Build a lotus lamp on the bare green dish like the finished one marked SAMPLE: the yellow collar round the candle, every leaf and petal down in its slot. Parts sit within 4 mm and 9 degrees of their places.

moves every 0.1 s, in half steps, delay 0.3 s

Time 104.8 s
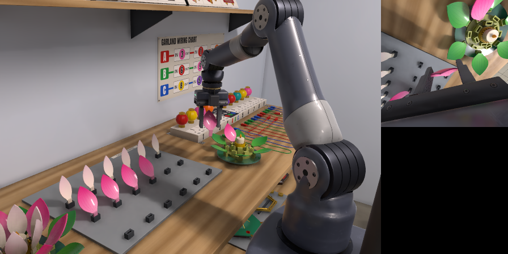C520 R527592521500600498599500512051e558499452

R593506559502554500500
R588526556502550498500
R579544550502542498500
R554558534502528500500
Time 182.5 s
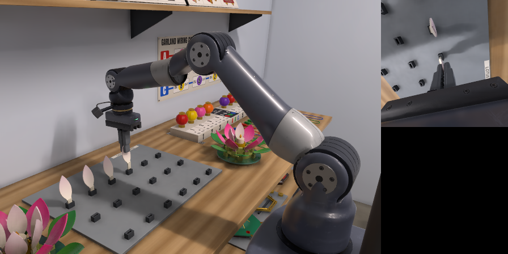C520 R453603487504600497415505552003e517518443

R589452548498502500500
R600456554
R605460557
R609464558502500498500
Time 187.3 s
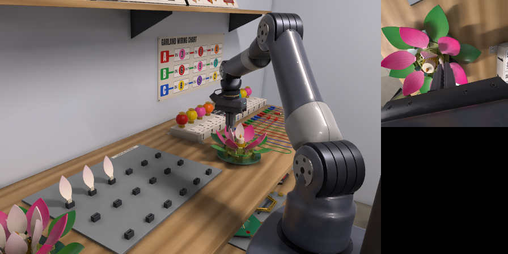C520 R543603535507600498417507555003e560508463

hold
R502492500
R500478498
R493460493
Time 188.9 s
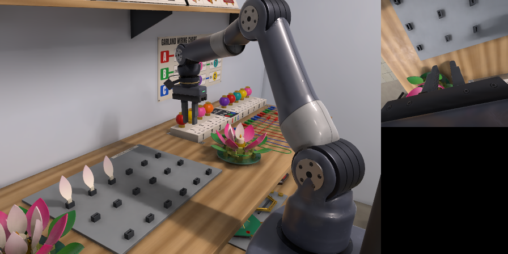C520 R499587507506600498416506554026e544499445

R397508431
R397510432
R397514432
R397516432498498502500
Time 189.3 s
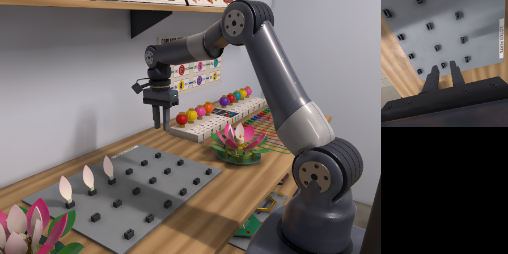C520 R476589492505600497416506554026e533503441

R402520436
R414526444
R432530454
R453528468
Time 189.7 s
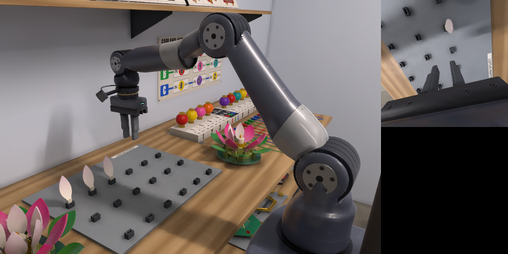C520 R453592477505600496415506553026e520511437

R477524484
R495516495
hold
R502500500
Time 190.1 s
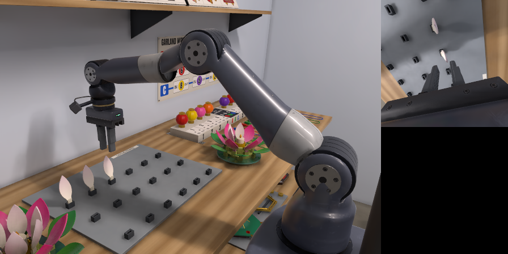C520 R442599470505600496415506553026e512518435

hold
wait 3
R505498503
hold
hold
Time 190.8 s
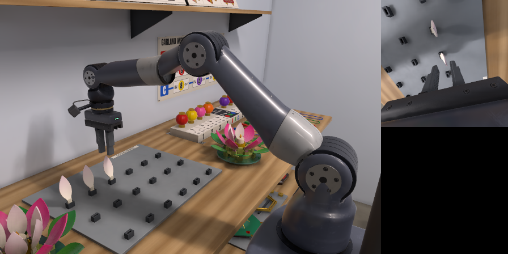C520 R442600470504600496415505553026e512519435

hold
R501506496
R503518493502500500500
R503532495
R502540500
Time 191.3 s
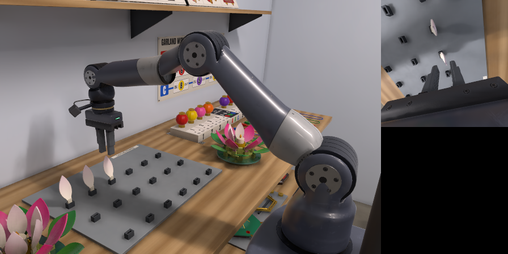C520 R442600470504600496415505553026e512519435

R502534500
R502522500500498500474
R502508500
hold
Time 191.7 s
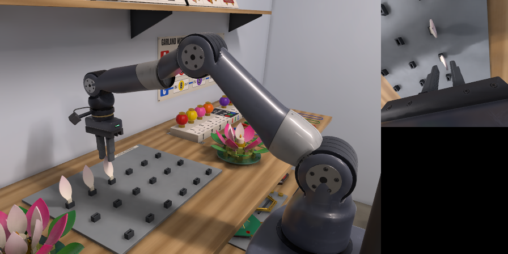C520 R442607469504600497415505553026e510521435

hold
hold
hold
hold
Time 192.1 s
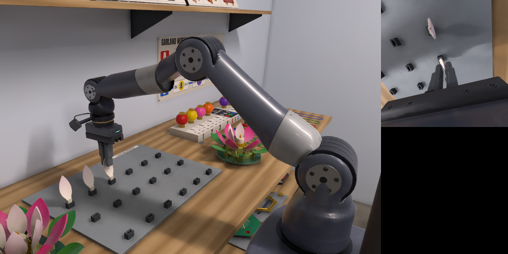C520 R442609469505600497415505552004e510521435

R502494500
R502488500
R502476500
R504468501
R516460509500502500500
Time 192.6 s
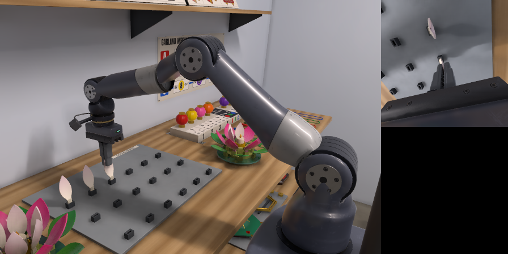C520 R442609469505600497415505552003e510521435

R534456518500506500500
R557454530500516500500
R577452540500528500500
R591454547500540500500
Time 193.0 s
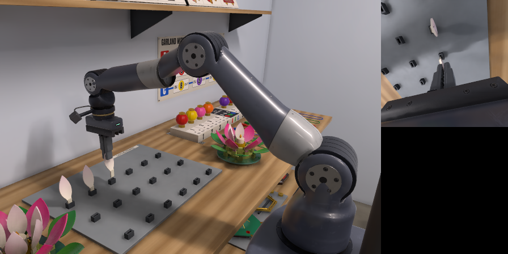C520 R444602471504600497415505553003e514516435

R597458550500550500500
R597462550500554498500
R599464550500556498500
R599466550500554498500
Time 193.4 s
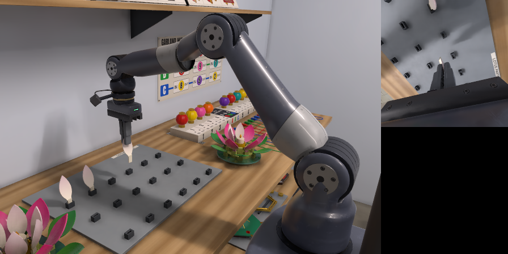C520 R461592480503600496431505572003e527505437

R600468554500556500500
R600472554500556500500
R600472552500554498500
R602474553500554498500
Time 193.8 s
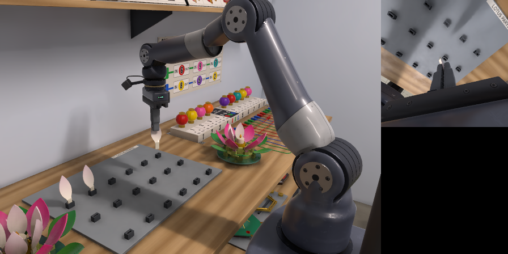C520 R482584491501600495466505594003e540497439

R600478554500556500500
R602480553500556500500
R602482553500554498500
R602484553500554498500
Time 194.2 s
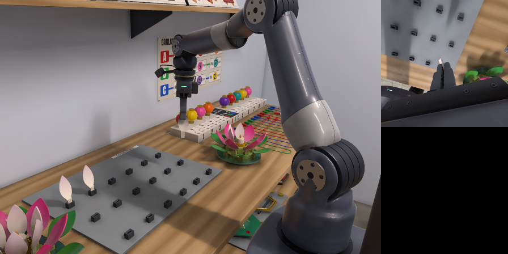C520 R504579503499600495507506600003e552493440

R600488554500554500500
R600494554500554500500
R603498555500556500500
R603506555500554498500
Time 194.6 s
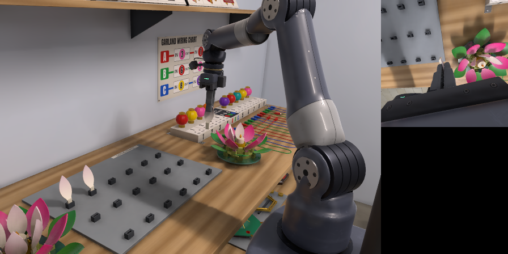C520 R526576515497600495547506588003e561493444

R600518554500550498500
R593542549502542500500
R580562543502532500500
R545574524500516500500
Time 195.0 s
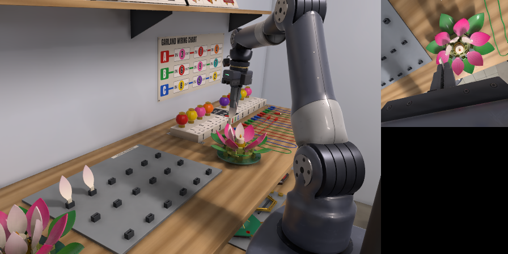C520 R548576527495600496578507562003e569496451

R516574509
R504556499502500498500
R500532498
R500512498
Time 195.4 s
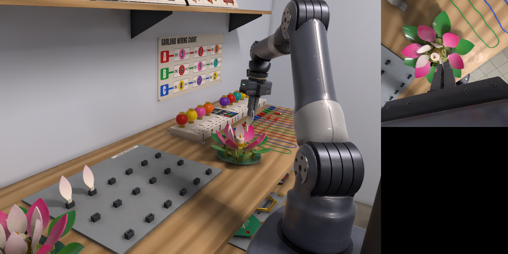C520 R562590535494600497589507545003e573501459

R500504498
hold
hold
hold
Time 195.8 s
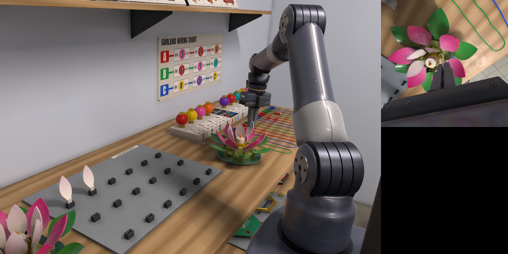C520 R562596535495600498589506545003e573502460

hold
R500498498
R497498496
hold
R500500498
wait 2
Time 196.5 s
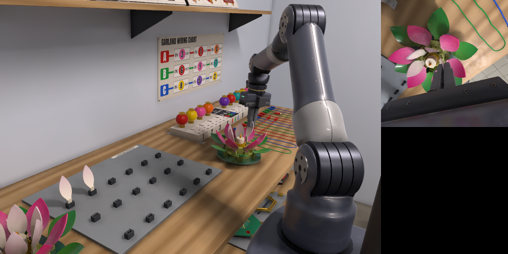C520 R562597534495600498589506545003e572502460

R502500500
R502504502
R503508504
R500510502
R500510500
R500508498
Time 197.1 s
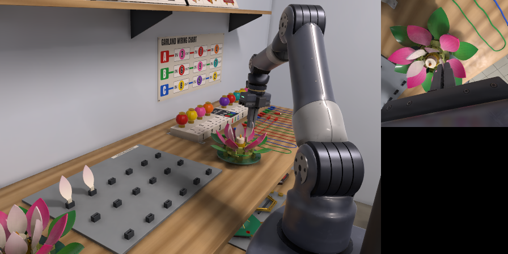C520 R562597535495600498589506545003e572503460

R500508498
R502510500
R500512500
R500510498
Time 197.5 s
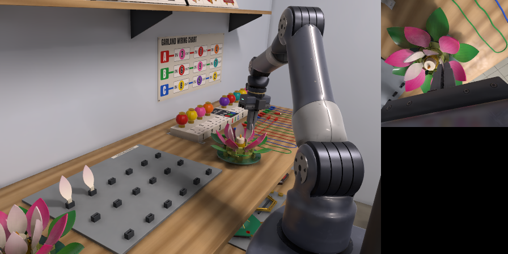C520 R562600535495600498589506545003e572504461

R502510498
hold
hold
R500500500500500498519
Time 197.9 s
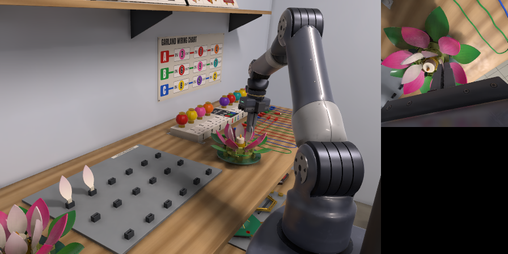C520 R562602535495600498589506545003e572504462

hold
R500500498
hold
R500496498
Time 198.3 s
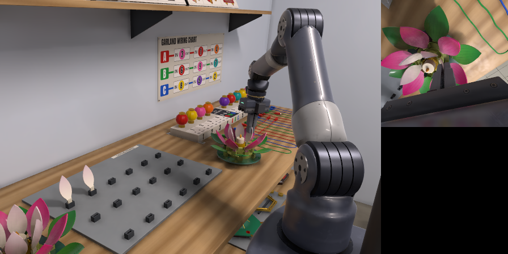C520 R562603535495600497589506545013e572505462

R500486500
R500470498
R493448493
R477430486500498500500
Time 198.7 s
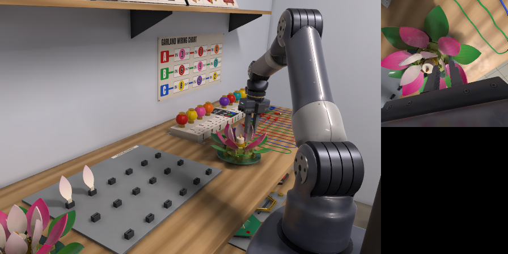C520 R562602535495600497589506545022e572504462

R444438466500488500500
R412462444500476500500
R397480432498462500500
R398488434498452500500
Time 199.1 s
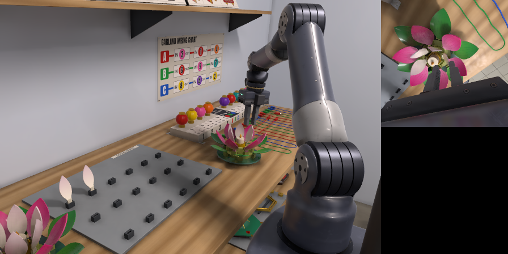C520 R558591533495600498588505547022e570499456

R402492436500450502500
R399494434500448502504
R402498436498446500500
R402500438498446500500
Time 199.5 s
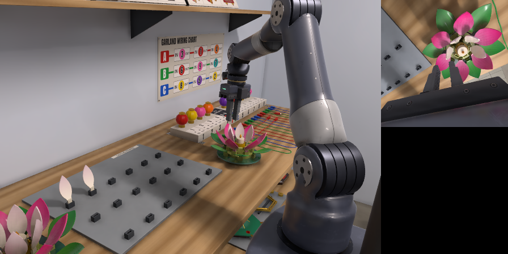C520 R536587519496600496570506571022e562494447

R400502436500446502500
R402502436500448502500
R402502438498448500500
R400502438498448500500
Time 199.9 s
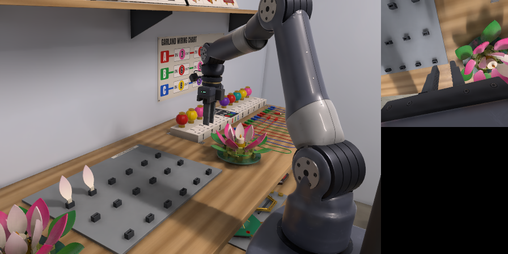C520 R515586506498600494537506593026e553493441

R402506436500448502500
R402506436500448502500
R402508438500448502500
R400508438498446502500
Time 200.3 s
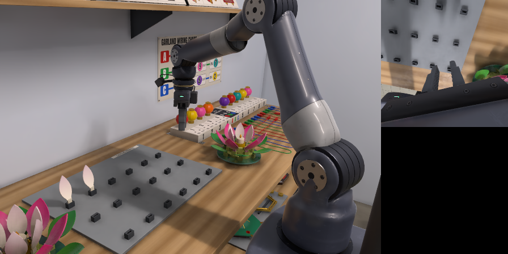C520 R493587492501600494498506600026e543495437

R405510439498448500500
R402510438500448502500
R402512438500448502500
R403514440498448502500
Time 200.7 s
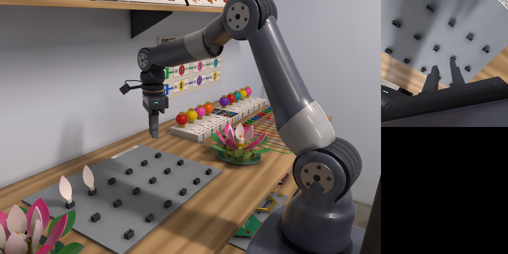C520 R471589478503600494459506591026e531501434

R403520440498452502500
R405522439500458502500
R418526447500470502500
R435528458500482500500
